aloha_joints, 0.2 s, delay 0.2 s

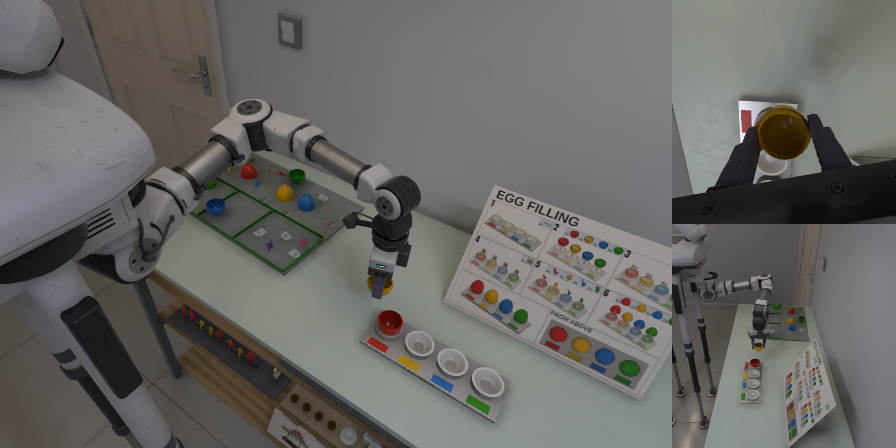R joints -11 101 89 110 79 87 153, 572 -329 123, -1 1 -100, 95 31 0, 49. Torso joints 629. Base. Camera 43 -550 761, 64 41 -65, 58 -82 5
[-0.184, 1.765, 1.558, 1.912, 1.376, 1.524, 2.678, 0.45, 0.629, 0.000, 0.000, 0.000]

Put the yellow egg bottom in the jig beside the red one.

[0.109, 1.741, 1.584, 1.645, 1.399, 1.549, 2.905, 0.43, 0.629, 0.000, 0.000, 0.000]
